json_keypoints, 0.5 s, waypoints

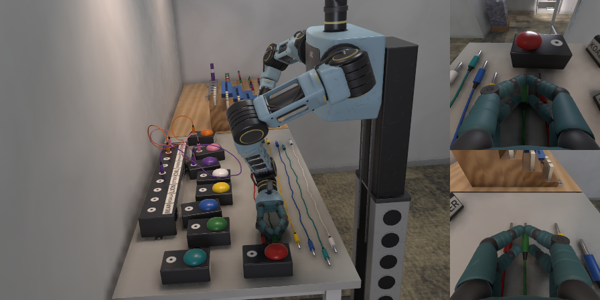R 276 -550 28, 2 -85 -53, -100 -3 0, 0, tips 19 -8 130, 19 6 130, -19 13 132, -19 -13 131. L 266 202 28, -2 85 -53, 100 2 0, 0, tips 19 7 131, 19 -6 130, -19 -14 132, -19 12 131. Base. Camera 355 1197 705, 3 -92 -38, -100 0 -8
{"right": {"points": [272.9, -448.5, 91.7, 285.8, -549.8, 27.9, 265.8, -550.4, 27.9], "thumb": [18.6, -7.6, 130.3], "index": [18.6, 5.6, 130.3], "middle": [-18.6, 12.8, 131.5], "ring": [-18.6, -12.7, 131.5]}, "left": {"points": [268.6, 100.3, 90.9, 276.3, 202.5, 27.7, 256.3, 202.1, 27.8], "thumb": [18.6, 7.4, 130.6], "index": [18.6, -5.5, 130.5], "middle": [-18.6, -14.0, 131.6], "ring": [-18.6, 11.9, 130.7]}, "base": [0.0, 0.0, 0.000]}

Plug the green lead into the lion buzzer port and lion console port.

{"right": {"points": [273.0, -443.5, 126.7, 285.8, -544.8, 62.9, 265.8, -545.4, 62.9], "thumb": [18.6, -5.9, 129.6], "index": [18.6, 2.5, 128.8], "middle": [-18.6, 5.9, 129.4], "ring": [-18.6, -6.3, 129.3]}, "left": {"points": [268.3, 100.4, 126.0, 276.3, 202.5, 62.8, 256.3, 202.1, 62.8], "thumb": [18.6, 5.9, 130.0], "index": [18.6, -1.8, 128.6], "middle": [-18.6, -6.9, 129.3], "ring": [-18.6, 7.6, 129.2]}, "base": [0.0, -0.2, 0.000]}
